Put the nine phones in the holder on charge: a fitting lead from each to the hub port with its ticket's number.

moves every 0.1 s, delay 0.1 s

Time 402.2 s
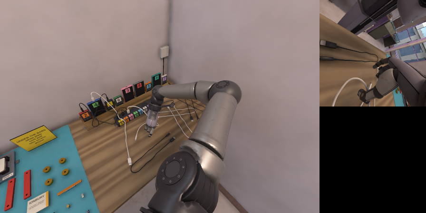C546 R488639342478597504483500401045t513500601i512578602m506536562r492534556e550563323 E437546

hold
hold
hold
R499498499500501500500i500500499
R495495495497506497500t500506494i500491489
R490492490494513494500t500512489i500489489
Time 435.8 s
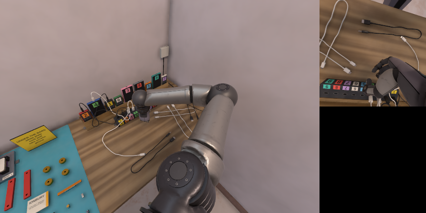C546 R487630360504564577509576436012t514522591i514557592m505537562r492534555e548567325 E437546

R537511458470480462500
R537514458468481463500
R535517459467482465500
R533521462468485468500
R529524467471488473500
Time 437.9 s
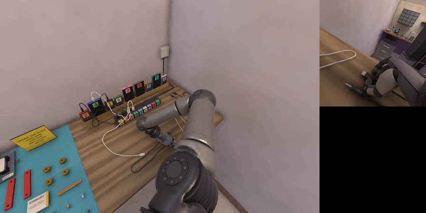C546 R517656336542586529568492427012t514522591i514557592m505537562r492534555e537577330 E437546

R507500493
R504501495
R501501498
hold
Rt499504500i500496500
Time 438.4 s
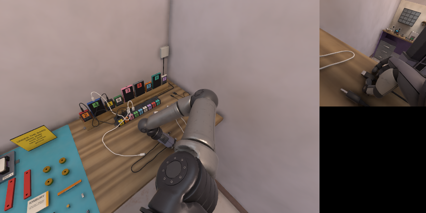C546 R518656334541586529568492427012t515522590i514557592m505537562r492534555e539576330 E437546

Rt499504500i500495500
Ri500495500
R500501499t499503500i500495500
Ri500495500
Rt499498500i500499499
Rt499504498i501494496m500500499r500500499
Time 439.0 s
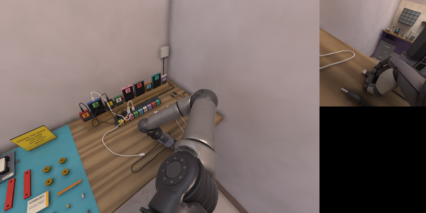C546 R518657334541586529568492427005t515526590i515551592m505537562r492534555e538576330 E437546

Rt500511495i502488493m500500497r500500497
R499499500t501516492i503485491
R499496499m500500497r500500498
R500491499t501517491i503484490m500500497r500500498
R500484499t500513494i502487493r500500498
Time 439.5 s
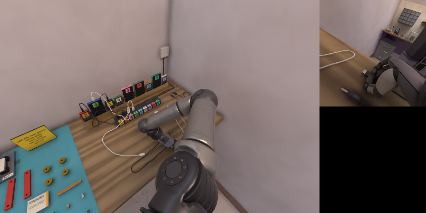C546 R518656334541586529568492427005t515526590i516550592m505537559r492534552e539576329 E437546

R499480499t500508496i501492496m500500497r500500498
R499484500r500500498
Rm500500498r500500498
Rm500500498r500501498
hold
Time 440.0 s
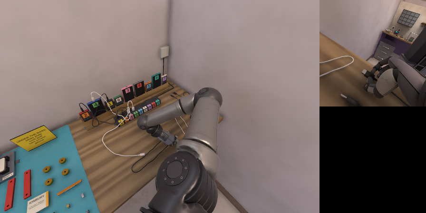C546 R518650334541586529568492427004t515526590i516550592m505537555r492534549e541573328 E437546

R499499499
Rt502508497m500501499r500501499
hold
R500499499
hold
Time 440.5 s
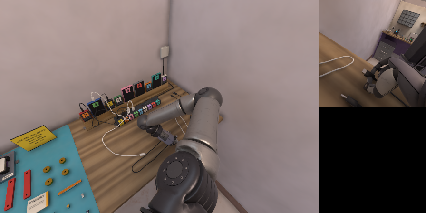C546 R518650334542586529568492427005t515526590i516550592m505538553r492536547e541574328 E437546

R500498499500501500500
R497491502503503501500
R493484506508507503500
R489482511519516507500
R486486514529525511500
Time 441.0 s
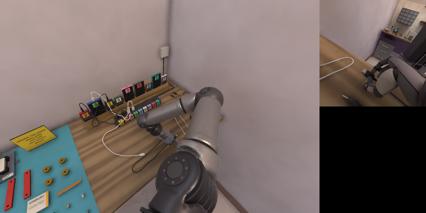C546 R517647335541585532564497423005t516526590i516550592m505538553r492536547e543572328 E437546

R484492516536530515500
R482496517539531517500
R480499519540531519500
R478500522540530520500
R476500524539528524500t501509496
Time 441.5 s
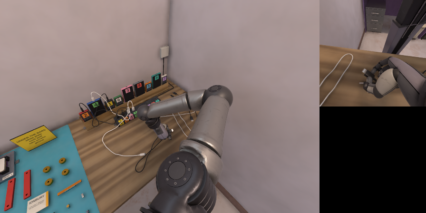C546 R510644344542570557520554418005t516526590i516550592m505538553r492536547e548568325 E437546

R474500527538526528500t501510495i501490495
R471500530535522534500t502512494i502488493
R468499532531518539500t502514493i503487492
R467496534524512544500t502516492i503486491e518491487
R466494535519506549500t502517491i504484490e519490485
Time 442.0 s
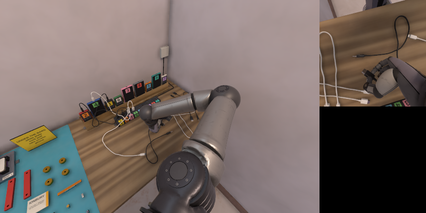C546 R497643358537554576461583460005t516526590i515550592m505538553r492536547e553566322 E437546

R467492535512499550500
R467490534508493550500
R468488532503488548500
R469488531501484545500
R471488532499482540500
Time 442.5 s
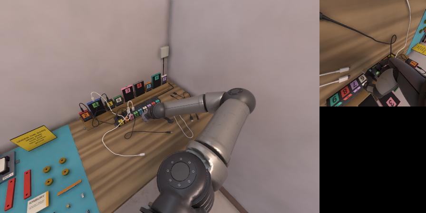C546 R481640374492554584414539466004t516527590i515549592m505538553r492536547e559567317 E437546

R471489532498479536500
R472492531497478530500t501515491i503485490r500500499
R472497528496478525500t501514493i503487492m500500499
R476504522496483517500t500509495i502491495r500501499
R480510518497489509500t500507496i501493496
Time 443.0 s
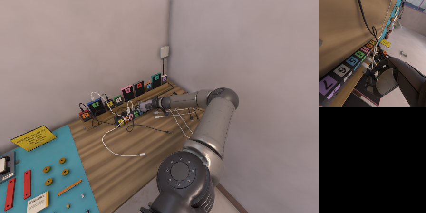C546 R467637387443542571421495439005t516527591i515549592m505538553r492536547e545573326 E437546

R488509511
R493504505
hold
hold
hold
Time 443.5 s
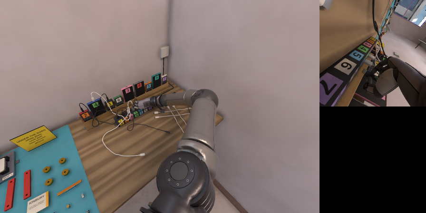C546 R463640391437541566425490434005t516526590i515549592m505538552r492537546e539576329 E437546

R500499499
hold
R500500499503500501500
R501501498505499501500
R501502498506498501500t500507497
R501502498505498501500
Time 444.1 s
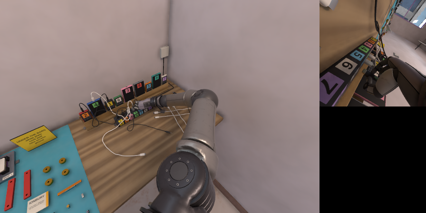C546 R463640391436538567426492434005t516526590i515549592m505538552r492537546e539576329 E437546

R501503498504498500500
R500504498502499500500
R500504499
R499505499
R499505499501500499500
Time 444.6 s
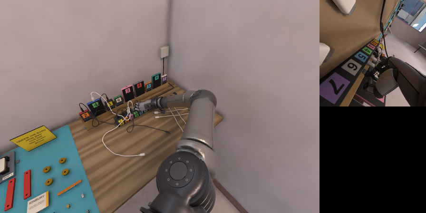C546 R464641390434535567427494432005t516526590i515549592m505538552r492537546e538577330 E437546

R499504499501500497500
R499503499501500497500t501507497
R499503499t502509496i502492495
Rt502510495i502490494
R500502500500500499500t502512495i502489494
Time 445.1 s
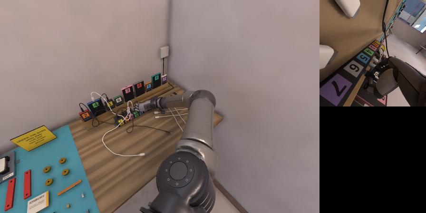C546 R463643391435535568427497432005t515526590i515550592m505538552r492537546e537577330 E437546

Rt502513494i502488493
Rt503515493i503487492
Ri501486491
Ri499485490
hold
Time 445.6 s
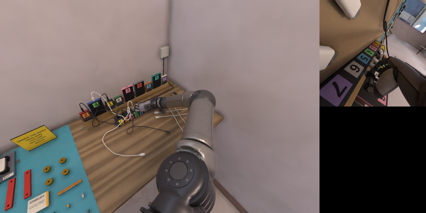C546 R463643391435536567427497432005t514527590i517550593m505538552r492537546e537577330 E437546

hold
hold
R500501499500500499500
R500501498500500498500t504520488i503480485m500500501r500499501
R500503499498500497500t504522487i504479484
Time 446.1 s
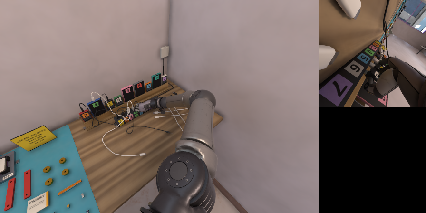C546 R464643390436536568427498432005t514527590i516550592m505538552r492537546e537577330 E437546

R500504499496500497500t505523486i505477483
R500506500495500497500t505523485
R500507500495500497500i506478483
R500507500496500497500
hold
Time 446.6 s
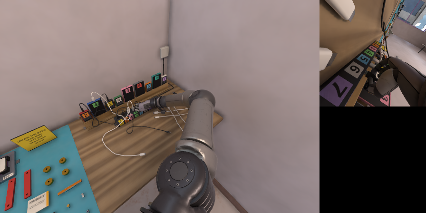C546 R463644391437541565427496432004t514527591i515550593m505538553r492536547e537577331 E437546

hold
R500506499499500499500
hold
Rt506525482i506476480
R500507499499500497500t506527480i507475477
R500508499499500496500i507474477
R500509499498500496500
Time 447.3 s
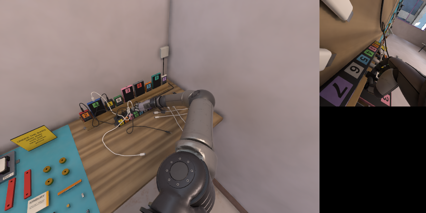C546 R463644391437543565427496432004t514527591i515550593m505538553r492536547e536577331 E437546

R500509500497500497500
R500509500497500499500t507527480
R500508500
R500508500498500499500
hold
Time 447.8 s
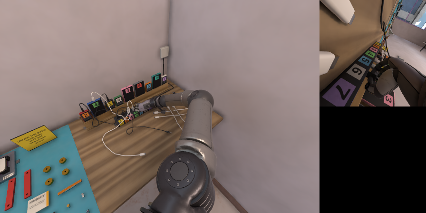C546 R463645391438546563427495432004t513528590i515550593m505538553r492536547e535578331 E437546

hold
Rt506526480i507473476
hold
Rt506525482i507474478m500500499
R500504499t505521486i506477482r500501499
R500501499t504517489i504480486
R499499499t504515491i504482488
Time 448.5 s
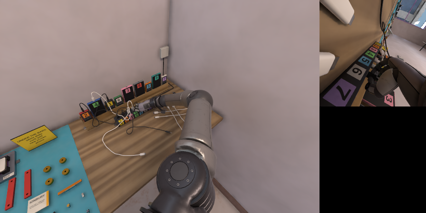C546 R463645391438547563427495432004t513528590i515550593m505538552r492536547e535578331 E437546

R500498499t503511494i503487492
Rt501504498i501495498
Rt500499500i500501500
R500499500t500498500i500502500
Rt499497500i499503500
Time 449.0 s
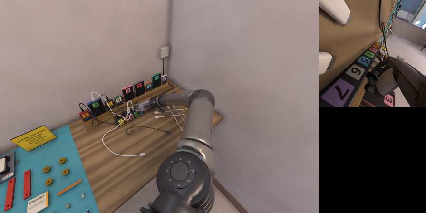C546 R464645390438548562427495432005t513527590i515551593m505538552r492537546e536577330 E437546

Rt499496500i499504500
Rt500496500i499507499m500499504r500499504
Rt501497500i499506498m500499507r500497505
Rm500499507r500499505
Rt501500500i500500499m500500505r500499505
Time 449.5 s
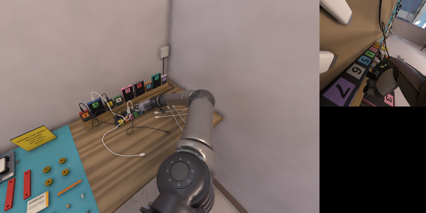C546 R464645390438548563427495432013t513522590i514559592m505536557r492535550e536577330 E437546

R500499498i500498500m500500504r500499504
R503497495r500499503
R508495490
R514492484
R519489478t501503500i501497500
